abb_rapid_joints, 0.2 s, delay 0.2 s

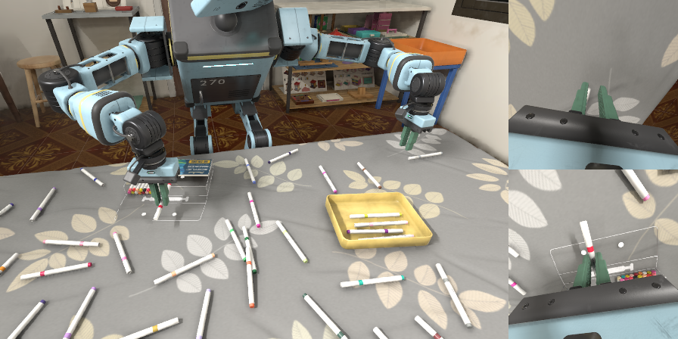R joints 129 44 -90 94 84 -85 63, 627 -242 491, 0 0 -100, -22 -98 0, 10. L joints 87 82 -44 93 84 -87 -79, 514 563 500, -1 0 -100, -100 -5 1, 20. Torso joints 42. Base. Camera 1250 -122 993, -81 17 -57, 21 98 0
T_ROB_R: MoveAbsJ [129.4,43.5,-90.2,93.8,83.7,-84.6,63.1], vmax, fine, tool0;
T_ROB_R: g_MoveTo 9.6;
T_ROB_L: MoveAbsJ [87.4,82.0,-44.1,92.9,83.7,-87.1,-78.5], vmax, fine, tool0;
T_ROB_L: g_MoveTo 19.8;
Set_torso [41.7];
Set_base [0.0,0.0,0.0];

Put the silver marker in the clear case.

T_ROB_R: MoveAbsJ [126.3,44.2,-90.8,95.0,81.7,-82.2,63.9], vmax, fine, tool0;
T_ROB_R: g_MoveTo 0.5;
T_ROB_L: MoveAbsJ [88.0,80.3,-50.4,84.4,83.4,-80.6,-85.5], vmax, fine, tool0;
Set_base [-0.1,-0.2,0.0];
